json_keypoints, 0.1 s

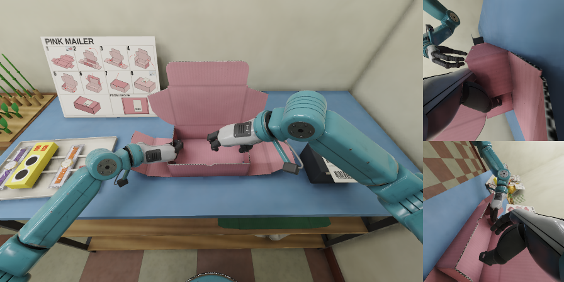R 481 -50 120, 36 3 -93, 11 99 8, 56, tips 15 11 124, 21 82 125, 4 83 125. L 556 128 44, 85 -16 -51, 13 99 -8, 0, tips 16 -40 124, 22 -51 125, 6 -52 125. Base. Head 0 50. Camera 185 0 503, 64 0 -76, 0 -100 0
{"right": {"points": [437.3, -53.8, 231.9, 476.7, -87.5, 117.1, 484.8, -11.8, 123.0], "thumb": [14.9, 11.3, 124.4], "index": [20.8, 82.3, 125.5], "middle": [3.7, 83.1, 124.9]}, "left": {"points": [454.1, 147.1, 105.2, 557.0, 138.1, 43.3, 554.4, 118.4, 44.9], "thumb": [16.4, -39.7, 124.1], "index": [21.7, -51.3, 125.2], "middle": [5.7, -52.0, 125.2]}, "base": [0.0, 0.0, 0.000], "head": [0.000, 0.871]}

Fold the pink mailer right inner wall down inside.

{"right": {"points": [449.7, -101.2, 228.6, 496.2, -135.5, 116.6, 507.8, -59.9, 124.6], "thumb": [15.5, 10.9, 124.3], "index": [20.7, 82.5, 125.5], "middle": [3.7, 83.3, 125.3]}, "left": {"points": [449.7, 146.1, 93.7, 554.6, 137.2, 35.4, 551.9, 117.4, 36.8], "thumb": [19.4, -69.8, 109.1], "index": [19.2, -31.2, 115.3], "middle": [4.8, -42.8, 120.0]}, "base": [0.1, -0.1, 0.000], "head": [0.002, 0.870]}
